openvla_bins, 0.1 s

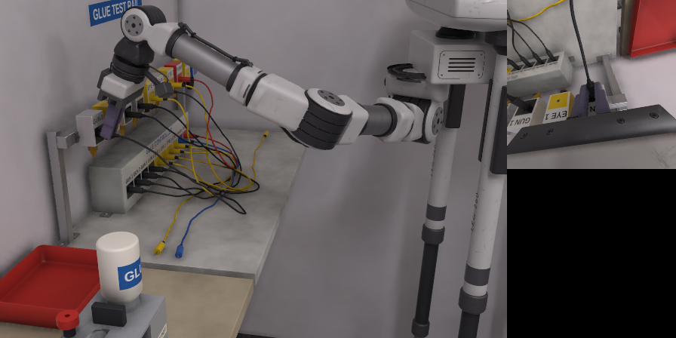R -283 -76 1182, -38 84 40, -20 35 -92, 13. Base. Camera 573, -1 -93 -36

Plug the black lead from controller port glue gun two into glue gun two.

128 128 128 128 128 128 64 128 128 128
